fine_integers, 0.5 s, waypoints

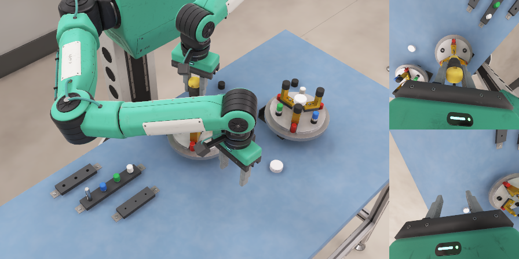R 696 -241 223, 0 0 -100, -100 0 0, 56. L 461 -157 273, -1 0 -100, -93 -36 1, 32. Base. Camera 1135 -741 1116, -50 43 -75, 66 75 0
69579,-24100,22267,-22176,22206,-6,5562,46121,-15665,27285,25921,-17696,-87,3200,0,0,0

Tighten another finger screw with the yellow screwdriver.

69525,-24116,22245,-22171,22203,-15,5562,46356,-15320,27289,31477,-391,-59,7,-8,9,2
